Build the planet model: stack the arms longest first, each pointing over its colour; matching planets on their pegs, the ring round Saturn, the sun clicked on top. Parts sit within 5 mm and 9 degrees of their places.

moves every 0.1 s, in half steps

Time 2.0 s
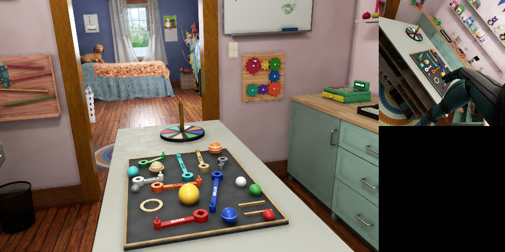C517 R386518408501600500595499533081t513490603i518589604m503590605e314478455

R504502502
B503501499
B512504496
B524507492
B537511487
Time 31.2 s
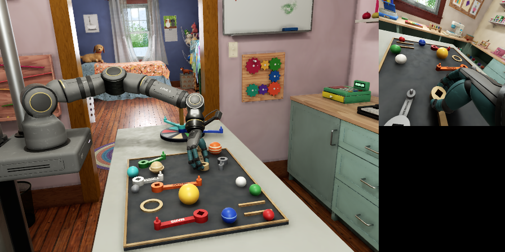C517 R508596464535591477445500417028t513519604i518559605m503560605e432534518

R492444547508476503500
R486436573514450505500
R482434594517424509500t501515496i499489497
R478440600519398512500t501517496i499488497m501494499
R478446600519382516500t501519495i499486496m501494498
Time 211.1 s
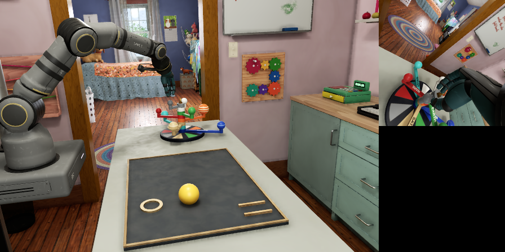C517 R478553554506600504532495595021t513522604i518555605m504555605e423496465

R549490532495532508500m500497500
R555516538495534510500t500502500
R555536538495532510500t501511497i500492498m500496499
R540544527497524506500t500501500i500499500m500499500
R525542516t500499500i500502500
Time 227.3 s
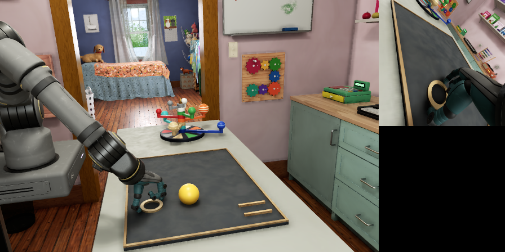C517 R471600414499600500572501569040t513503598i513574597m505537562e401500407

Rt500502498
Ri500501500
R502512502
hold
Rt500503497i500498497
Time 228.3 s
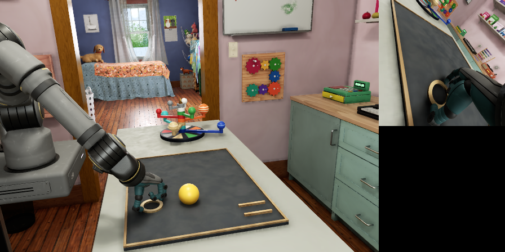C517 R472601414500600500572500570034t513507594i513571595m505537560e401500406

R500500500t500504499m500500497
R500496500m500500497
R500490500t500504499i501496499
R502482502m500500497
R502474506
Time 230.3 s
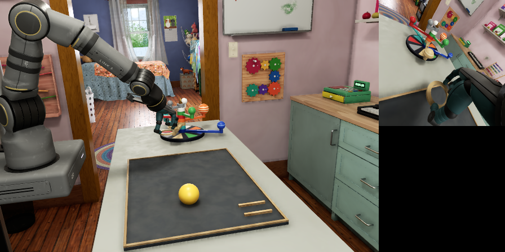C517 R478574490493600506568501573032t513509593i513569594m505537554e406484440

R514474671504496504500
R512482670504496504500
R511490664
R510504640
R507516610
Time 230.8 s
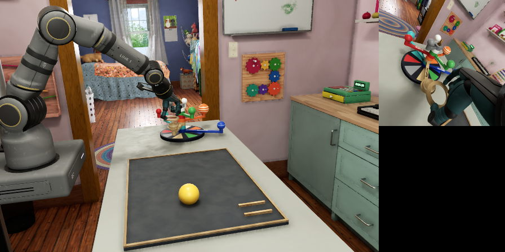C517 R481572520490599507567501575032t513509593i513569594m505537554e414488453

R504528570
R501532538
R501526516t501504499
hold
hold
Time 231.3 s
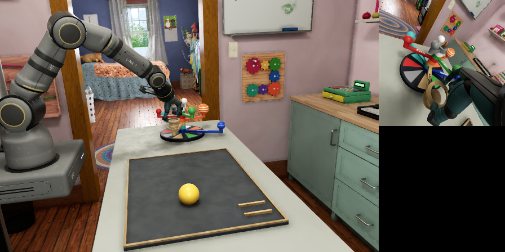C517 R481576527491599508567500575032t513509593i513570594m505537554e418491458

hold
R500504498
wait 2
R500506496502500498500
R500510496502500496500
R500518496
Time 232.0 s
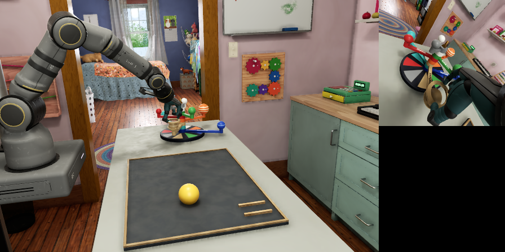C517 R481577526492599508567499575032t514509592i513570593m505537554e419491458

R500522498
R500526498
R502526498
R500524498
R502520498
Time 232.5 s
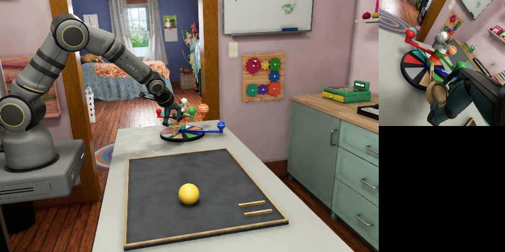C517 R481581526493599508567499575032t514509592i513570593m505537554e420492458

R500514500
R500512500
hold
R500506498
hold
hold
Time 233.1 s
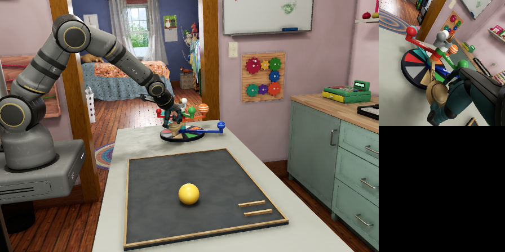C517 R481583526493599508567499575032t514509592i513570593m505537554e421493458

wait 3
R500502498
hold
hold
Rt500502500i500498499
R502500498t500501500i500499500
Rt501499501i500501502
R502498498t500498502i500502503
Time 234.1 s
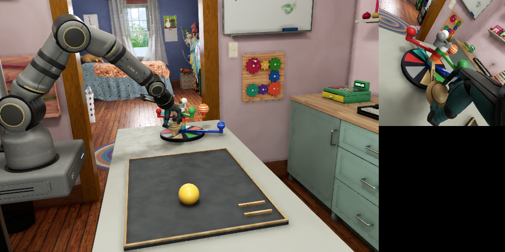C517 R481582526493599508567499575032t514509593i513571595m505537554e421493458

Rt500497504i500503504
R500498498t499496504i500503504
R500488498t500497503i500503503
R500474496t500497502m500500503
R502458480498502500500t500498501m500500505
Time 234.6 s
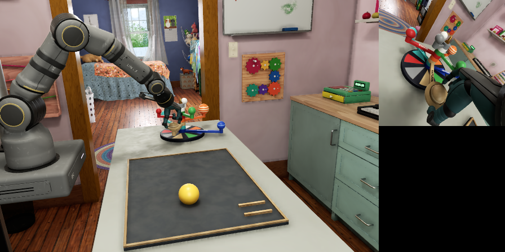C517 R481580526493599508567499575040t514504598i513575599m505537555e420492458

R506446455494506499500t499499501i500501500m500499506
R513450415488514499500t499499500m500500505
R518458376484522499500
R523476346480530500500m500500502
R526490329480534500500
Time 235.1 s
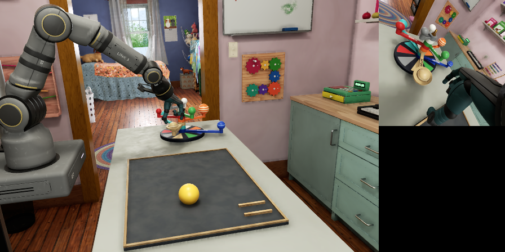C517 R483572511494600502573503568041t513503598i513576599m505536561e411486454

R527502321480536498500m500500501
R525510317482536499500
R525516315486536499500
R525520315490534499500
R527524315494530497500
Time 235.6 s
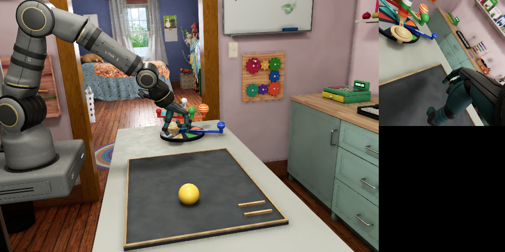C517 R488574474494600493588509547041t513503598i513576599m505536562e405483449

R527526315498526496500
R527528315502524496500
R525528315503522494500
R525532317507518493500
R523532319507512491500
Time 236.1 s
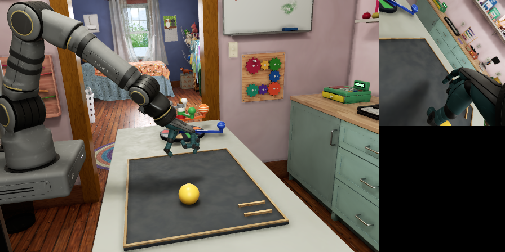C517 R493578440496600496594505534041t513503598i513576599m505536562e407485437

R523534338509506493500
R519534362509502493500
R512534403
R507530439
R504522470
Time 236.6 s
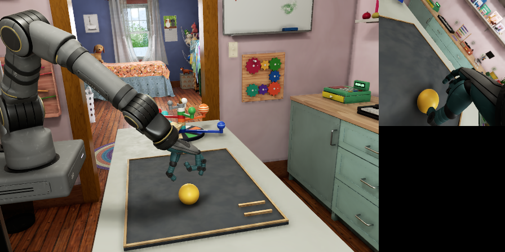C517 R496584419499600500594501533041t513503598i513576599m505536562e410493422

hold
R502508496
hold
hold
hold
hold
hold
R500502502
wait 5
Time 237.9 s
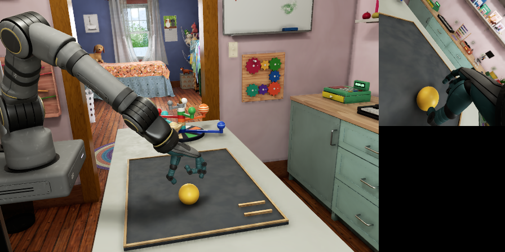C517 R496585417500600500594500533041t513503598i513576599m505536562e410494421

Rt500497503i501504503m499501510
Rt502492505i503509505m498511528
Rt502489505i504509505m498537540
Rt501491503i504506503m499548532
Rt499495501i502504500m500537515
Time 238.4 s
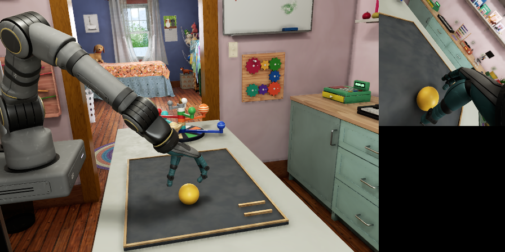C517 R496585417500600500594500533078t514491604i517588605m503575606e410494421

Rm500523501
Rt499499500
hold
Rm500502500
hold
R502506500t500506501i500496500m500494500
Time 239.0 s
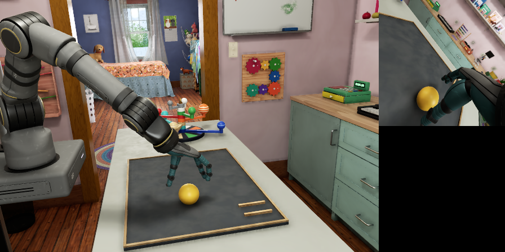C517 R496585417500600500594500533081t513490603i517587605m503590605e410494421

R502510500t500511501i500496500m500488500
R500518500t500508501i500497500
R500530500t500505500i501501499m500495500
R500540502
R500546502i500504498
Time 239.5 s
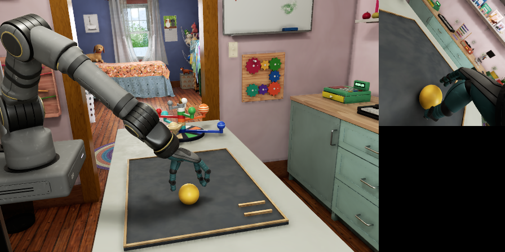C517 R496589417500600500594500533066t513500604i518579607m503579605e411495420

R500542502t500504501m500498500
R500534502t500501500i500506498m500499500
R500524500i500503498
hold
Rt500499500
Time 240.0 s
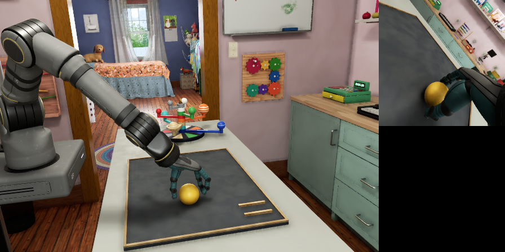C517 R496594418500600500594500533065t513501605i517579607m503578605e413498417

Ri501503498
Ri501503498
Rt500502500i500507498
Rt500506500i500504499m500498500
Rt500504500i500503499m500495500
Rt500508500i500495499m500490500
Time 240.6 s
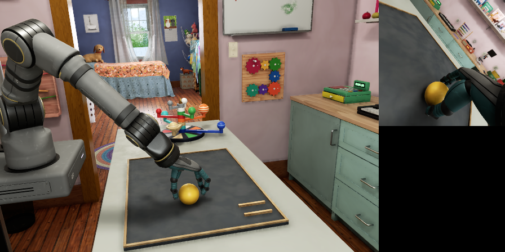C517 R496594418500600500594500533060t513505605i517581607m503574605e413498417

Rt500511500i500495499m500488500
Rt500511500i500495498m500488500
Rt499498500i500494499m501500500
Ri500490500
Ri500488500m500501499
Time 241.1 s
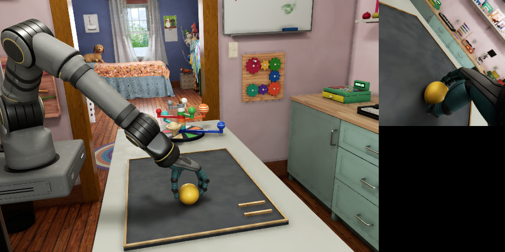C517 R496594418500600500594500533049t513507605i517569606m504569606e413498417

Rt500499500i500489500
Rt501505500i500501500m500498500
Rt501516499i500499499m500495499
Rt502523498i500494499m500493499
Ri500489499
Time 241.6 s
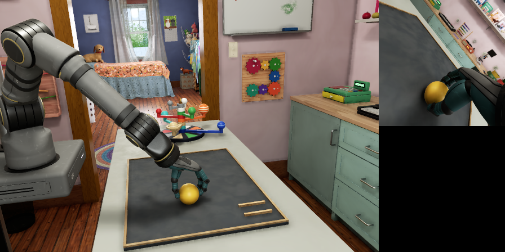C517 R496594418500600500594500533046t513510605i518569605m503568605e413498417

R500496502t501519497i500486498m500491499
R500486502
R499472516
R497460540500502502500
R496450577502504504500
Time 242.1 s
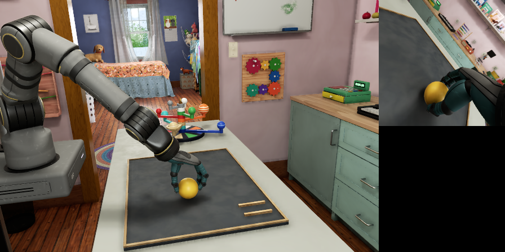C517 R496590420499600500595501532045t513509605i518567605m503567606e412496419

R495442613503506508500
R493440639505506510500
R491440657507506511500
R490442665507506511500
R490446669507506511500
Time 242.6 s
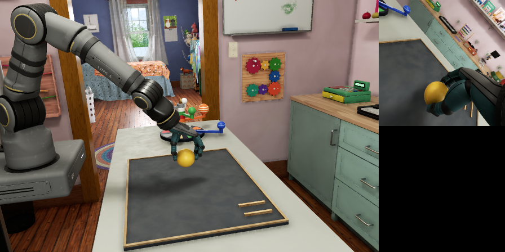C517 R494579447493600504596506529045t513509605i518567605m503567606e410487436

R490448671505506510500
R490450671505504510500
R488452672505504508500
R488452674
R488454674
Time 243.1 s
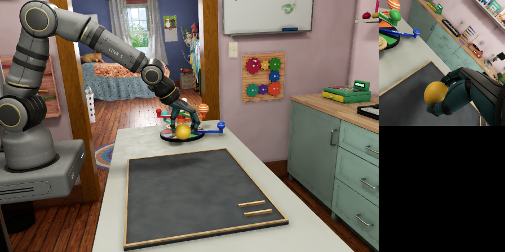C517 R493569479488599506596510527045t513509605i518567605m503567606e407484451

R488454674502498500500
R488456674502496498500
R486456676500492496500
R486456676498492494500
R486456676497490492500
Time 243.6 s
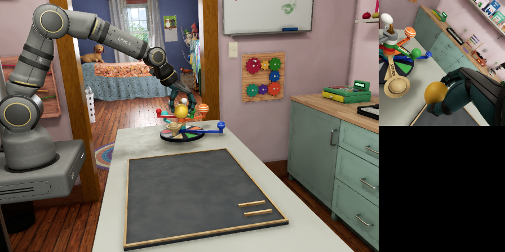C517 R491561511489599505595509530045t513509605i518567605m503567606e407485462

R486458676497490490500t500520497i499487498m501492498
R486458674497488488500
R486460674497488488500
R486462672495488486500
R487470658497490488500
